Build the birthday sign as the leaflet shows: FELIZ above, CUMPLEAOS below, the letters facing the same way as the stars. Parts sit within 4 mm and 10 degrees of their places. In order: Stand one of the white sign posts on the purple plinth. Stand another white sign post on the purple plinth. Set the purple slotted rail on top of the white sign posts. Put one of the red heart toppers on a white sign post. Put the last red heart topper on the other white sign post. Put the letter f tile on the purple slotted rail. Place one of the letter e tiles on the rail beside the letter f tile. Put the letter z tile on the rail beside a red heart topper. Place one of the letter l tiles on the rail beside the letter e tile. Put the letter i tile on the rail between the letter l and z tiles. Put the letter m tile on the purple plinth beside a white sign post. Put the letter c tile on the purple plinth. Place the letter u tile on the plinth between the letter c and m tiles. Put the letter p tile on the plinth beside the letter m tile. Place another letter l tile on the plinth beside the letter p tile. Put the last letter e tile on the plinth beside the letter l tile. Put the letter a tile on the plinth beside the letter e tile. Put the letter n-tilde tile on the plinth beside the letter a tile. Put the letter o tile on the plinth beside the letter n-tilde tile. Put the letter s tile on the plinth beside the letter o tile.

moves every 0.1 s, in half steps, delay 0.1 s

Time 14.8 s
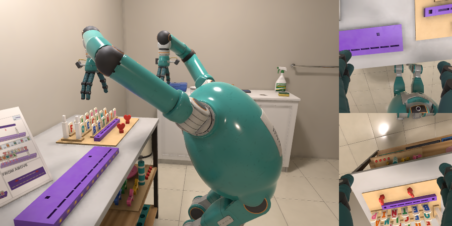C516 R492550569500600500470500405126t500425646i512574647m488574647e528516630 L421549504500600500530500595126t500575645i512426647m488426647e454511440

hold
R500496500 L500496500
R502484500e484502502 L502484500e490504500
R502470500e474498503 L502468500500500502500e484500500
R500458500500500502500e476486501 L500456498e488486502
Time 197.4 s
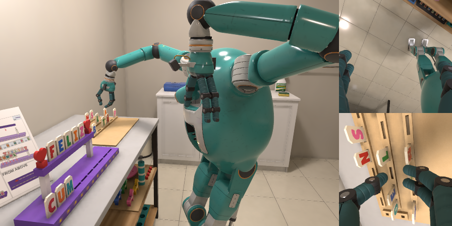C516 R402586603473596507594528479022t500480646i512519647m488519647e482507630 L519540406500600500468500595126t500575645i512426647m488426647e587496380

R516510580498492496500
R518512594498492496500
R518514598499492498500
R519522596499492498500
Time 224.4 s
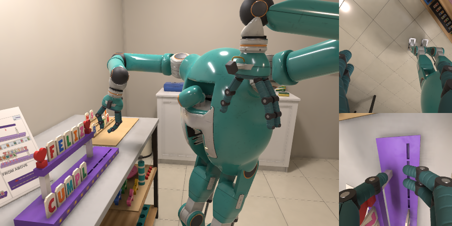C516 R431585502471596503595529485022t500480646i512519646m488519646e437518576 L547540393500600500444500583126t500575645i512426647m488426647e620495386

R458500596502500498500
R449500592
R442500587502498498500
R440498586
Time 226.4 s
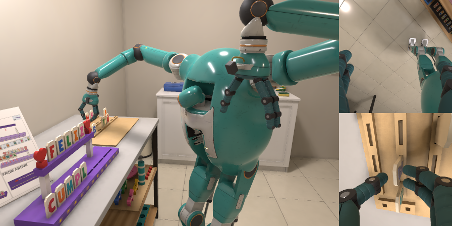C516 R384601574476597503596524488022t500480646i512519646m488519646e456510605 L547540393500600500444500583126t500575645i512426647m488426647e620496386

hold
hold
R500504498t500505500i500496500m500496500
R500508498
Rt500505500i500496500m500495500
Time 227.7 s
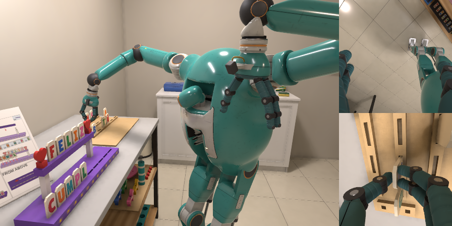C516 R384602574476597503596524488004t500490646i512511647m488510647e456510605 L547540393500600500444500583126t500575645i512426647m488426647e620496386

R510486500t500509496i500493498m500493497
R512482500
R514476499m500492497
R508466498t500507497
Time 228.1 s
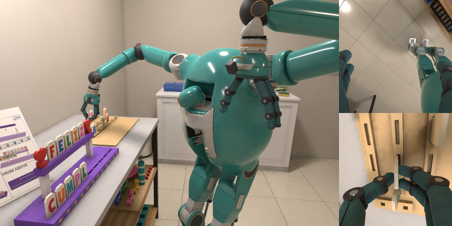C516 R387598574476597503596524488002t500492645i512511646m488510647e459507606 L547540393500600500444500583126t500575645i512426647m488426647e620496386

R505456497
R510440488
R520426476
R538430454500500502500
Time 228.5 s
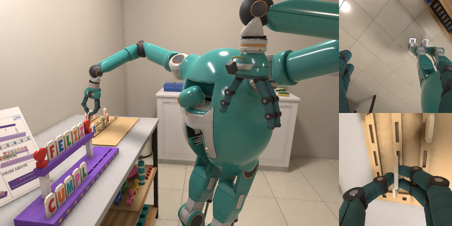C516 R389587572476597503596525488002t500491645i512511646m488510646e462503608 L547540393500600500444500583126t500575645i512426647m488426647e620496386

R554448434
R562472422502500502500
R564492415
R568502413500500500500
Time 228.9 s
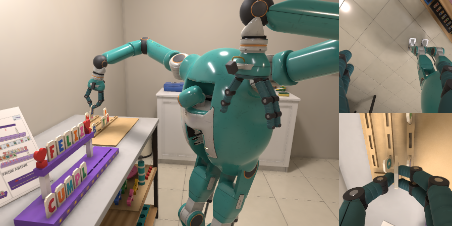C516 R401577557474596504596526488002t500491645i512511646m488510646e463501608 L547540393500600500444500583126t500575645i512426647m488426647e620496386

R568502413
R568502415500500502500
R568504415
R568504413e452520457
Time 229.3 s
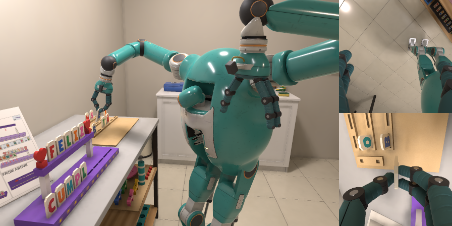C516 R416578539473596504595528488002t500491645i512511646m488510646e456505603 L547540393500600500444500583126t500575645i512426647m488426647e620496386

R566502413498500502500
R563502410
R559508406
R547504401500500500500
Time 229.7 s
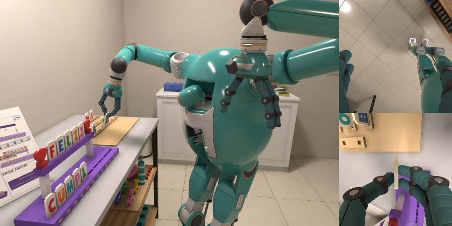C516 R430578519472596504595529488001t500491645i512511646m488510646e444511588 L547540393501600500444500583126t500575645i512426647m488426647e620495386

R536502397500500502500
R521504394
R508506390
R496506389498500502500
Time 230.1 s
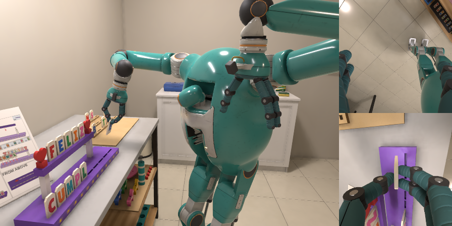C516 R436579497471596504595530488001t500491645i512511646m488510646e434519563 L547540393500600500444500583126t500575645i512426647m488426647e620495386

R488506392e488512390
R486506393500500502500
R486506393
R484514393498500502500
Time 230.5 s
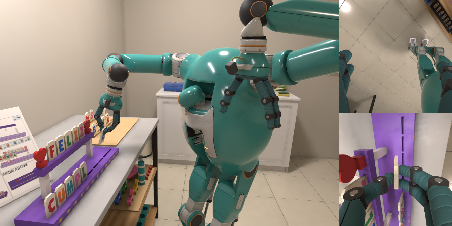C516 R434581473470595505594531488001t500491645i512511646m488510646e433522540 L547540393500600500444500583126t500575645i512426647m488426647e620496386

R484530401i500493497
R483550426
R482562453498500502500
R488560480
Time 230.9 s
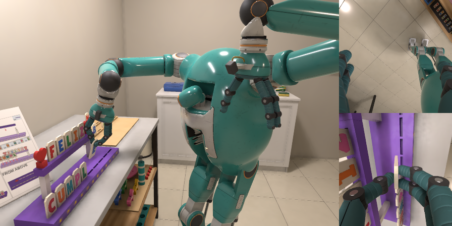C516 R430588454469595505594532488001t500491645i512511646m488510646e437528524 L547540393500600500444500583126t500575645i512426647m488426647e620496386

R493544495
R496522501
R498508502
hold
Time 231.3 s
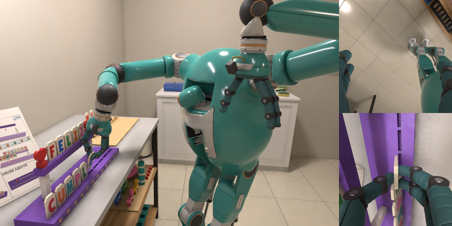C516 R429596453468595504594532488001t500491645i512511646m488510646e437531523 L547540393500600500444500583126t500575645i512426647m488426647e620496386

hold
R502506502500496500500
R502508502500494500500
R504508501
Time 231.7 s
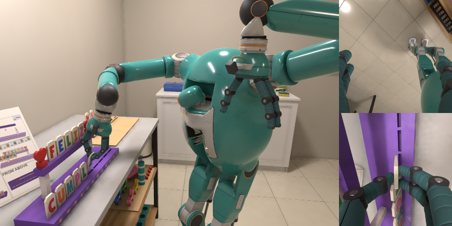C516 R429597453468595504594532489001t500491645i512511646m488510646e437532524 L547540393500600500444500583126t500575645i512426647m488426647e620496386

R506506499500498500500
R506506499
R506506499
R506506499
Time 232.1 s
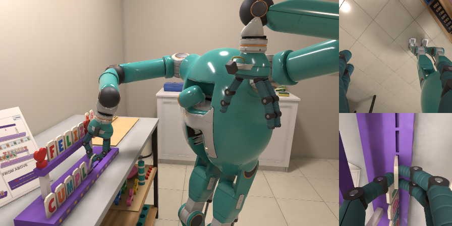C516 R430598453468595503594532491001t500491645i512511646m488510646e437532524 L547540393500600500444500583126t500575645i512426647m488426647e620496386

R502506500
R490504502
R480502502
R478502502
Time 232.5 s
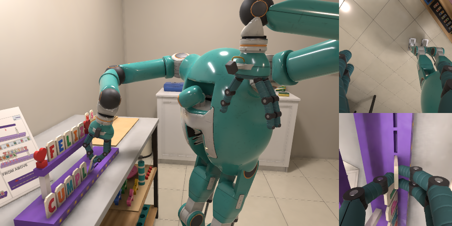C516 R429599453468595503594532491001t500491645i512511646m488510646e437533524 L547540393500600500444500583126t500575645i512426647m488426647e620496386

R482504504
R486508503
R490510502
R494508501
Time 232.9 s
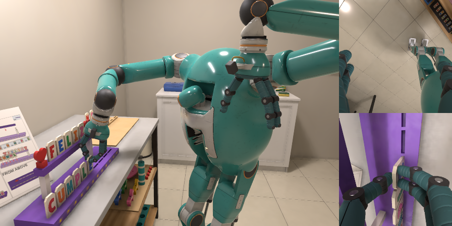C516 R426601453468595503594532491002t500490646i512510646m488509646e437533525 L547540393500600500444500583126t500575645i512426647m488426647e620496386

hold
hold
R498502500t500504498i500497499m500497499
Rt500501500i500500501m500500501
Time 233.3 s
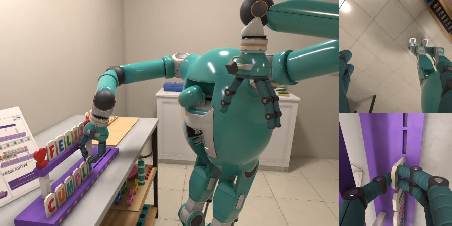C516 R426601453468595503594532491002t500490646i512510646m488509646e437533525 L547540393500600500444500583126t500575645i512426647m488426647e620496386

R498500500t500499500i500502500m500502500
Rt500498500i500503500m500503500
Rt500497499i500504499m500504499
R500496500t500491499i500508500m500508500
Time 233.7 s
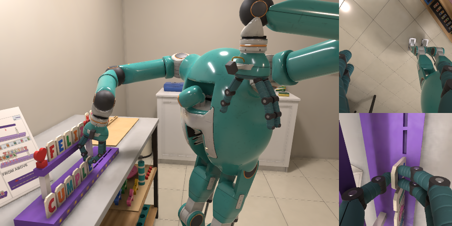C516 R425601453468595503594532491007t500487646i512512646m488511646e437534525 L547540393500600500444500583126t500575645i512426647m488426647e620496386

R504480499
R508462500t500495500i500504501
R519446514
R530440535
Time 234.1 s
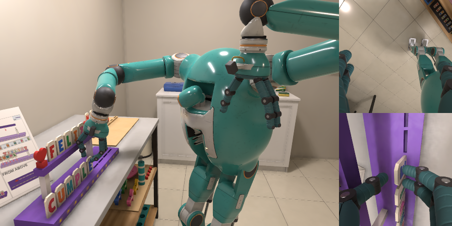C516 R427594455468595503594532490022t500480645i512519646m488519646e436530526 L547540393500600500444500583126t500575645i512426647m488426647e620496386

R541454561e488468549
R552478583502500498500e487478566
R550494596
R543504599
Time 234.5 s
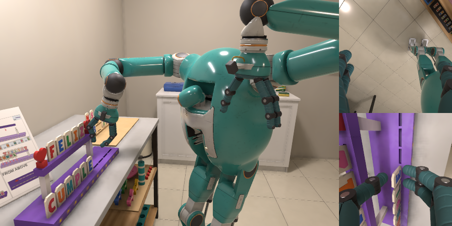C516 R436587468468595503594532491022t500480646i512519647m488519646e433525540 L547540393500600500444500583126t500575645i512426647m488426647e620495386

R521506604502502498500
R497508607
R470506602
R448506594500500498500
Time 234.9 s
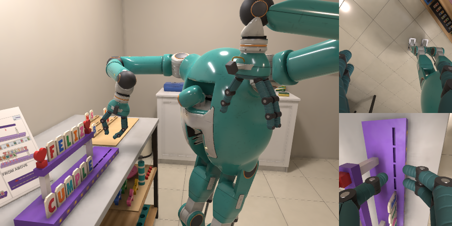C516 R439588491469595504595531490022t500480646i512519647m488519646e434523562 L547540393500600500444500583126t500575645i512426647m488426647e620495386

R434506587499500496500
R427506582
R423504581502502498500
R424504579
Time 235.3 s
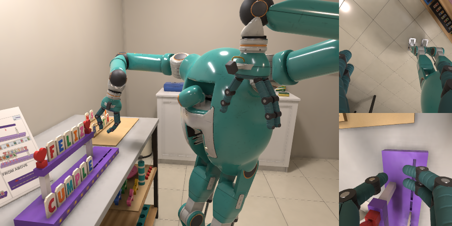C516 R424589509471596503595529490022t500480646i512519647m488519646e440518583 L547540393500600500444500583126t500575645i512426647m488426647e620495386

R429504572
R437504564
R451502551500500500500
R466502535
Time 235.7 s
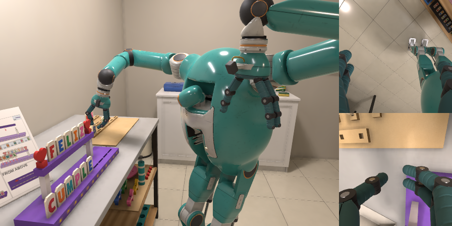C516 R410590524471596504595529489022t500480646i512519647m488519646e446515592 L547540393500600500444500583126t500575645i512426647m488426647e620495386

R483502518
R495500505500500500500
hold
hold
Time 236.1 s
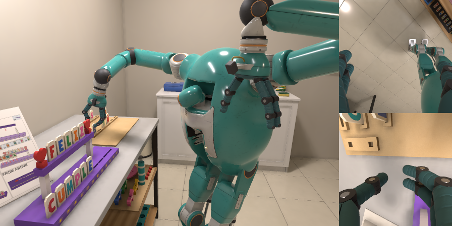C516 R407590528472596504595528489022t500480646i512519647m488519646e447514594 L547540393500600500444500583126t500575645i512426647m488426647e620495386

hold
B497496500
B491489500
B484482501
B479475501
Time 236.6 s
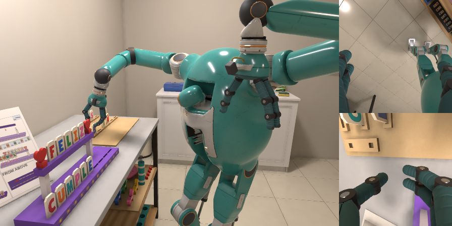C516 R407590532472596504595529490022t500480646i512519647m488519646e447514599 L547540398500600501444500583126t500575645i512426647m488426647e620495391

B475471501
B472468501
B472467501
B474469501
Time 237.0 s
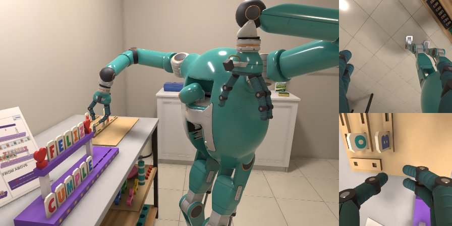C516 R409590548472596504595529490022t500480646i512519647m488519646e449514616 L549540414500600500444500583126t500575645i512426647m488426647e623495409

B476472501
B480477501
B486484501
B492491500
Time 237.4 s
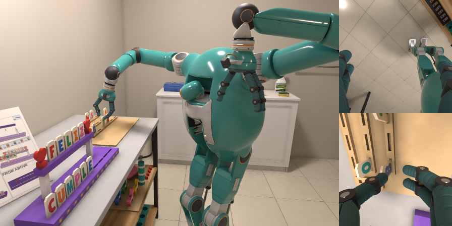C516 R410590563472596503595529490022t500480646i512519647m488519646e450514629 L551540429500600500444500583126t500575645i512426647m488426647e625495423

hold
hold
hold
hold
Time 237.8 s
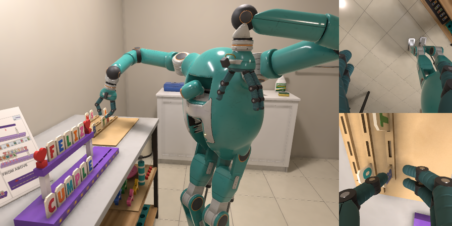C516 R411590564472596503595529490022t500480646i512519647m488519646e450514630 L551540430500600500444500583126t500575645i512426647m488426647e625495424

hold
hold
hold
hold
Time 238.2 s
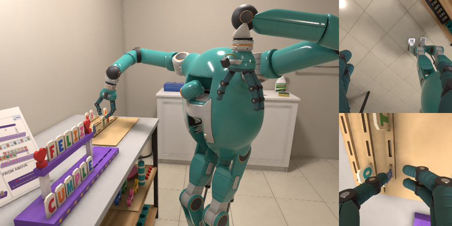C516 R411590564472596503595529490022t500480646i512519647m488519646e450514630 L551540430500600500444500583126t500575645i512426647m488426647e625495424

R495500517
R491500538
R484498564
R480498583500500498500
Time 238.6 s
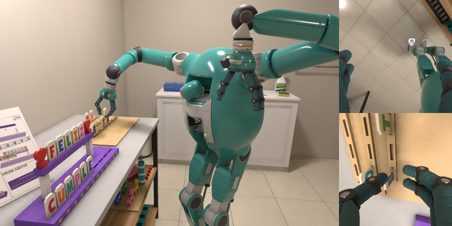C516 R409590572472596503595529490022t500480646i512519647m488519646e454512635 L551540430500600500444500583126t500575645i512426647m488426647e625495424

R476498596
R475500603500500498500
R474500607
R474498605500500498500
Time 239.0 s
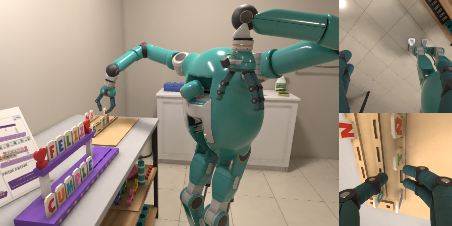C516 R404590591473596503596527490022t500480646i512519647m488519646e464505644 L551540430500600500444500583126t500575645i512426647m488426647e625495424

R474498607500502498500
R474498605500502498500
R474500607500500498500
R476500605500500498500
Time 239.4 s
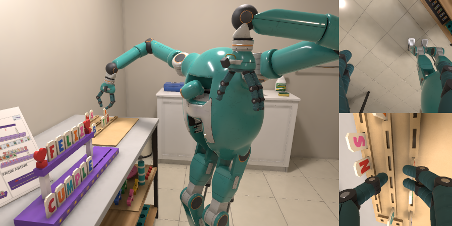C516 R398590614474597503596526489022t500480646i512519647m488519646e470500648 L551540430500600500444500583126t500575645i512426647m488426647e625495424

R475506601500500498500
R477516592500500498500
R484532564
R490542534
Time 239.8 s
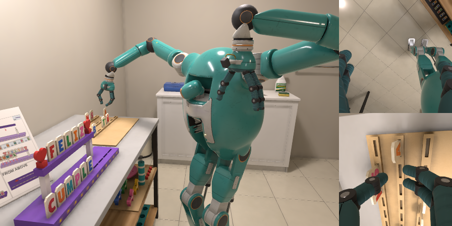C516 R393592635476597503596524488022t500480646i512519647m488519646e471500649 L551540430500600500444500583126t500575645i512426647m488426647e625495424

R496544513
R501538504
R500522500
hold
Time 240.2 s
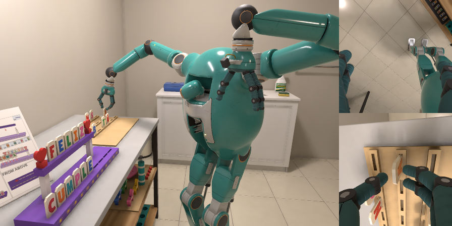C516 R392601638476597503596524488022t500480646i512519647m488519646e468504648 L551540430500600500444500583126t500575645i512426647m488426647e625495424

hold
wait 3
R502500498
hold
R500498498
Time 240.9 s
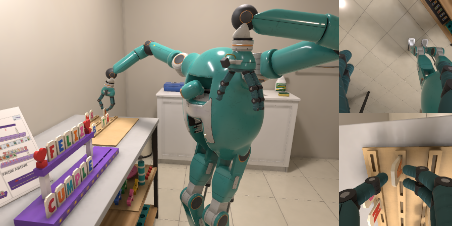C516 R393601637476597503596524488022t500480646i512519647m488519646e468504648 L551540430500600500444500583126t500575645i512426647m488426647e625495424

hold
hold
R498506502t500504500i500496500m500496500
R497510505t500505500i500495500m500495500
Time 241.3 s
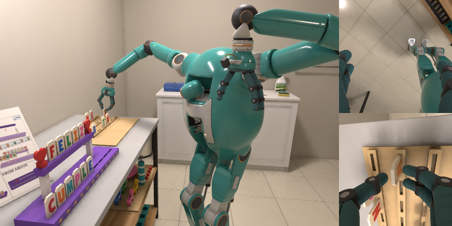C516 R392601637476597503596524488022t500480646i512519647m488519646e468504648 L551540430500600500444500583126t500575645i512426647m488426647e625495424

Rt500505500i500495500
Rt500505500i500495500m500495500
Rt500505500i500495500m500495500
Rt500505500i500495500m500495500
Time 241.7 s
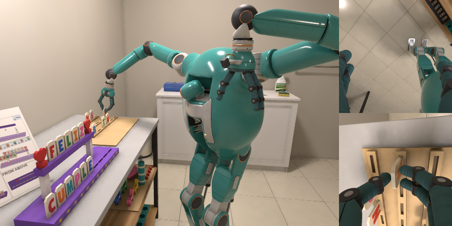C516 R392602638476597503596524488009t500486646i512513647m488513647e468504648 L551540430500600500444500583126t500575645i512426647m488426647e625495424

Rt500505500i500495500m500495500
Rt500501500i500495500m500495500
R502496500t500503499i500498499m500498499
R504490499t500507497i500496498m500497498
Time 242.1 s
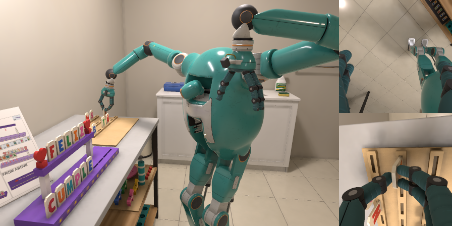C516 R392602638476597503596524488004t500488646i512509647m488509647e468504648 L551540430500600500444500583126t500575645i512426647m488426647e625495424

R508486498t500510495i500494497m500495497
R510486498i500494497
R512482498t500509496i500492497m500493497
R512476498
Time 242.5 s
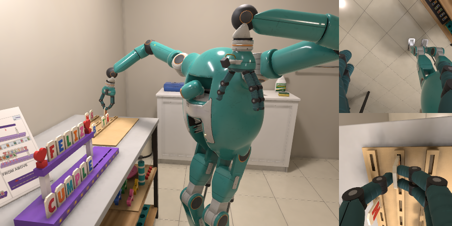C516 R394599638476597503596524488001t500491645i512509647m488510647e470501649 L551540430500600500444500583126t500575645i512426647m488426647e625495424

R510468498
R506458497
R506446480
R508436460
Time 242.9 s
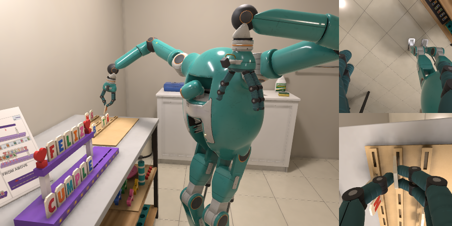C516 R396591637476597503596525488001t500491645i512509647m488510647e474497650 L551540430500600500444500583126t500575645i512426647m488426647e625495424

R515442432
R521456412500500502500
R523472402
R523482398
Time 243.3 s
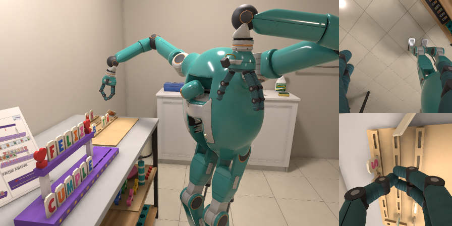C516 R399580621474597503596526489000t500496643i512504645m488505645e476495649 L551540430500600500444500583126t500575645i512426647m488426647e625495424

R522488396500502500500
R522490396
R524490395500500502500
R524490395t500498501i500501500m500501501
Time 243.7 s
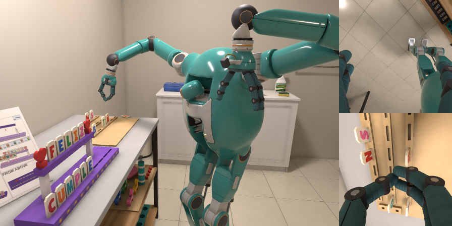C516 R404577598474597504596526488000t500496643i512504645m488505645e469500646 L551540430500600500444500583126t500575645i512426647m488426647e625495424

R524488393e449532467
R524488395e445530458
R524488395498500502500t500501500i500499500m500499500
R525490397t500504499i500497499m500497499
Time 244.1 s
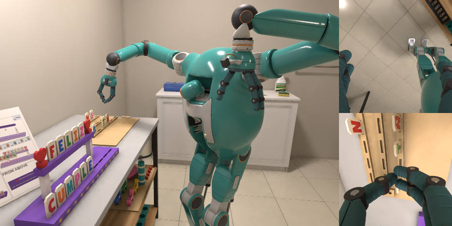C516 R410574575473596504596527488000t500494644i512506645m488506646e457507638 L551540430500600500444500583126t500575645i512426647m488426647e625495424

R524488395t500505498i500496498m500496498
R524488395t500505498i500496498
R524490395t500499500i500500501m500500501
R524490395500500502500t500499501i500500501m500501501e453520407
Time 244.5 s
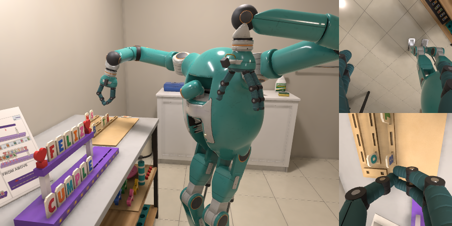C516 R415572553472596503595528488000t500496643i512505645m488505645e445514621 L551540430500600500444500583126t500575645i512426647m488426647e625495424

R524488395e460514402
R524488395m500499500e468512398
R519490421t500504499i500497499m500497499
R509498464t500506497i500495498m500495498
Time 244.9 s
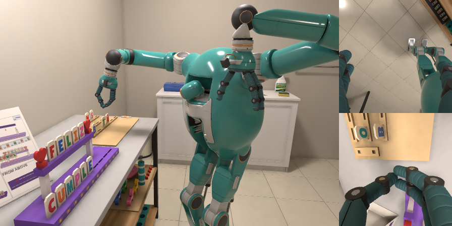C516 R420569530471596504595529488000t500495644i512505646m488506646e438516601 L551540430500600500444500583126t500575645i512426647m488426647e625495424

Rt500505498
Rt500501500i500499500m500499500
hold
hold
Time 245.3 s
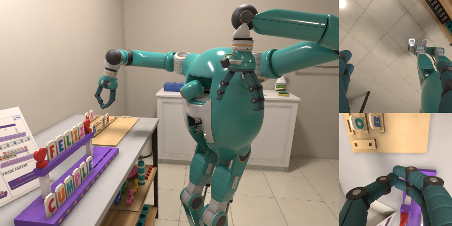C516 R421569528471596504595529488000t500496644i512505646m488505646e438516601 L551540431500600500444500583126t500575645i512426647m488426647e625495424

Ri500498499 B499499500
Rm500498499 B496497502
B492494504
B486490507
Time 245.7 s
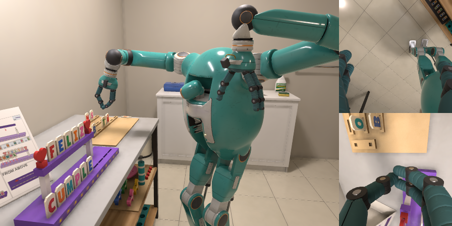C516 R421569528472596503595529488000t500496645i512505646m488505646e438517602 L552540431500600501443500582126t500575645i512426647m488426647e626495426

B481486509
B476482511
B472478514
B468475516
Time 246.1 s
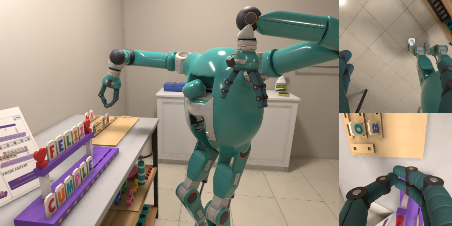C516 R426569536471596503595529492000t500496645i512505646m488505646e440516610 L560540444500600501440500580126t500575645i512426647m488426647e634495440

B464472518
B461470519
B458467521
B455465522
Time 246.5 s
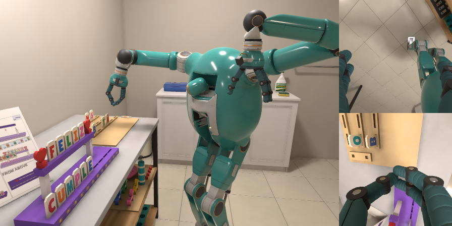C516 R432569549471596501596529497000t500496645i512505646m488505646e442516623 L572540464500600501436500577126t500575645i512426647m488426647e645495465

B453463523
B451462524
B450461524
B449460525
